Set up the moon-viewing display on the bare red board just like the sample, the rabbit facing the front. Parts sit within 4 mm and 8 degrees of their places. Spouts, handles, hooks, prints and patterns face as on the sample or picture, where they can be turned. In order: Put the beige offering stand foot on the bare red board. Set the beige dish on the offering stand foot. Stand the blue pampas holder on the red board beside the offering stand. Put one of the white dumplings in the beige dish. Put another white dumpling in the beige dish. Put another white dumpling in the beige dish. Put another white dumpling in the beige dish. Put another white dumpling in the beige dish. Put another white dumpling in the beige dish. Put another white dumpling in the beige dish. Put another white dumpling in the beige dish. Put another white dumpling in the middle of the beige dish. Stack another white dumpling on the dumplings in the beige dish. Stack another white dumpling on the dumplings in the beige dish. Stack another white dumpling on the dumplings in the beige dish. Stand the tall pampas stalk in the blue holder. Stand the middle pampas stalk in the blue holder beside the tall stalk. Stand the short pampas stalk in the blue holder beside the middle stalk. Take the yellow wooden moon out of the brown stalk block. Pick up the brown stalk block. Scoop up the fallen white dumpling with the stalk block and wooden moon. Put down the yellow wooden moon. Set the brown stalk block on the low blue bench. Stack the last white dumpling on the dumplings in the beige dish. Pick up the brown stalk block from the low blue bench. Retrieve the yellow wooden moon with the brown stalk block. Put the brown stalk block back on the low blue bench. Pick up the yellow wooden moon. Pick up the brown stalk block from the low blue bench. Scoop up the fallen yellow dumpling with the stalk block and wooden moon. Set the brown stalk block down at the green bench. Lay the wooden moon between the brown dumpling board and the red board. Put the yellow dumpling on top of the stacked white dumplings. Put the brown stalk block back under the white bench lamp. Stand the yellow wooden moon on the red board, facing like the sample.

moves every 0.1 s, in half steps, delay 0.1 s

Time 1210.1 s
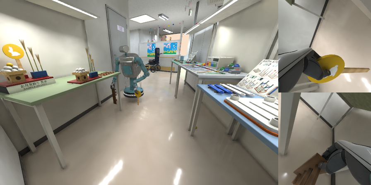C522 R371663709506600499445502416006t515534623i522555625m505556625e375602802 L490673674546588487531498595003t514465624i519447626m504446625e535596732

Rt506528488 L500498500
hold
hold
B499505506
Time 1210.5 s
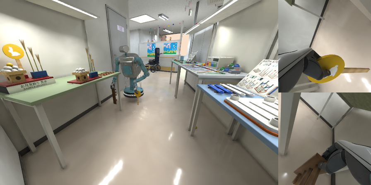C522 R371663709506600499445502416006t515534624i522554625m505555625e375602802 L490673674546588487531498595003t514465624i519447626m504446625e535596732

B495515516
B490526528
B486536539
B483544548
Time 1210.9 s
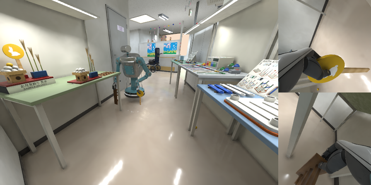C522 R384663702506600499451502413006t515534624i522554625m505555625e380602797 L506673675547588490525498597003t514465624i519447626m504446625e544596734

B480551555
B478555561
B476558565
L500500500 B475560567
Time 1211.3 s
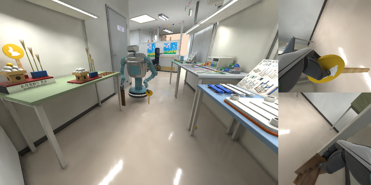C522 R426663688506600500467502406006t515534624i522554625m505555625e404602782 L550673682548588498508498600003t514465624i519447626m504446625e576596747

B475560567
B476558564
B478553559
B481547553
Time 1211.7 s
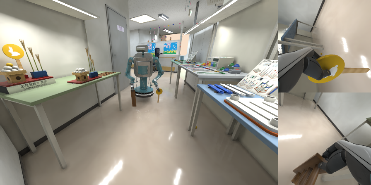C522 R476663681506600501486502401006t515534624i522554625m505555625e436602769 L599673700547588508488498599003t514465624i519447626m504446625e611596769

B484540545
B488532535
B492522524
B496511512
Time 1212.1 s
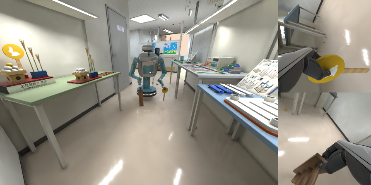C522 R508663682505600502499502400006t515534624i522554625m505555625e459602763 L627673717545588513476498597003t514465624i519447626m504446625e632596788

B501502505
B507498505
B514498510
B521498517
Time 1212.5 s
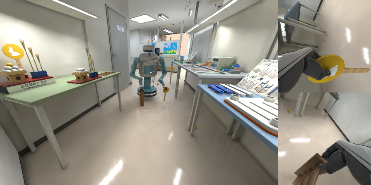C522 R511663680506600502501502400006t515534624i522554625m505555625e462602761 L630673717545588514473498596003t514465624i519447626m504446625e635596791

B528497524
B535496529
B541496534
B546496539
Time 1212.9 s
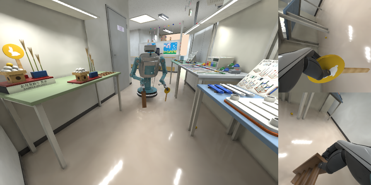C522 R521663665506600502509502400006t515534624i522554625m505555625e465602744 L637673711544588518466498594003t514465624i519447626m504446625e636596785

B551495543
B556494546
B561494550
B564494553
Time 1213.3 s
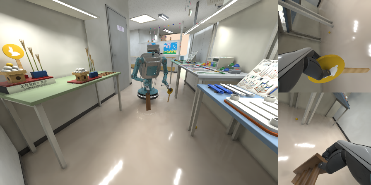C522 R540663640505600503522502403006t515534624i522554625m505555625e474602712 L649673701541588524454498589003t514465624i519447626m504446625e638596775

B567494555
B569494557
B570494558
B570494559
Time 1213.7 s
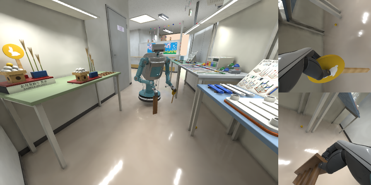C522 R570663612504600504539502408006t515534624i522554625m505555625e492602672 L666673691537588530439498579003t514465624i519447626m504446625e642596762

B570494559
B570494558
B568494556
B565494554
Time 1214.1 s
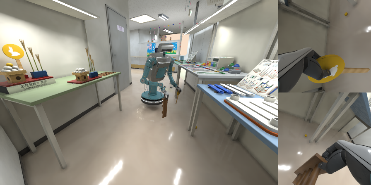C522 R605663588504600505555502416006t515534624i522554625m505555625e518602634 L686673683531588537426498567003t514465624i519447626m504446625e650596750

B562494552
B559494549
B554495545
B549495540
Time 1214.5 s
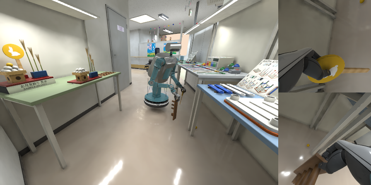C522 R639663574503600505567502426006t515534624i522554625m505555625e546602604 L704673680524588541416498555003t514465624i519447626m504446625e658596739

Rt506528488i497476487m500490495 B544495536
B538496531
B531496526
B524497521
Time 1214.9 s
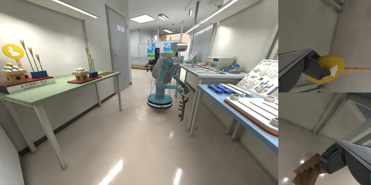C522 R663663567502600506574502433006t515534624i522554625m505555625e569602586 L716673679520588543411498545003t514465624i519447626m504446625e665596733

B518498515
B511499509
hold
hold
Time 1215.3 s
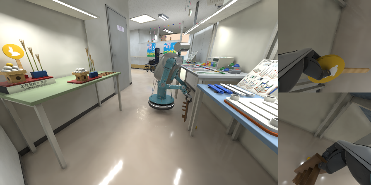C522 R672663565502600506577502436006t515533624i522554625m505555625e580602579 L721673680518588544409498542003t514465624i519447626m504446625e668596731

hold
hold
hold
R513498495500506500500
